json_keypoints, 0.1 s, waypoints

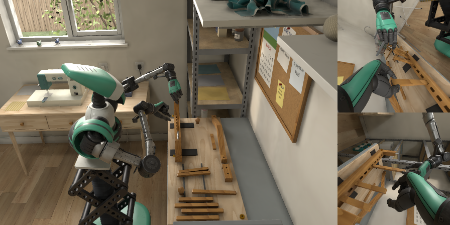R 390 128 267, 78 -2 -62, 3 100 1, 17, tips 14 25 125, 15 69 126, 6 44 74, -10 40 66, -21 39 59. L 443 292 281, 33 0 -94, 2 100 0, 8, tips 16 -29 125, 16 -60 125, 7 -44 67, -10 -41 60, -22 -41 54. Base. Camera 425 -1316 1185, -2 85 -52, 100 0 -3
{"right": {"points": [295.8, 130.5, 341.2, 389.3, 110.2, 266.6, 390.5, 146.8, 267.1], "thumb": [14.3, 24.7, 124.8], "index": [14.9, 69.0, 126.0], "middle": [6.3, 43.7, 74.3], "ring": [-10.0, 40.5, 65.9], "little": [-21.4, 39.4, 59.3]}, "left": {"points": [403.0, 292.9, 394.5, 443.5, 306.4, 281.5, 443.0, 278.4, 281.4], "thumb": [15.7, -28.8, 124.6], "index": [15.9, -60.0, 125.1], "middle": [6.8, -43.6, 67.4], "ring": [-10.1, -41.1, 60.0], "little": [-21.9, -40.8, 54.3]}, "base": [0.0, 0.0, 0.000]}

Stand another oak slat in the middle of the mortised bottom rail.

{"right": {"points": [295.3, 130.7, 341.4, 388.8, 110.1, 266.8, 390.0, 147.3, 267.2], "thumb": [14.6, 24.0, 124.8], "index": [14.5, 69.2, 125.9], "middle": [6.2, 43.9, 74.4], "ring": [-10.1, 39.7, 65.3], "little": [-21.2, 39.3, 59.3]}, "left": {"points": [401.7, 292.4, 390.1, 442.3, 302.4, 277.2, 442.0, 282.4, 277.1], "thumb": [16.2, -34.1, 123.5], "index": [16.6, -54.9, 123.5], "middle": [6.8, -43.5, 67.4], "ring": [-10.2, -41.0, 60.1], "little": [-20.9, -40.3, 53.7]}, "base": [-0.1, 0.6, 0.000]}
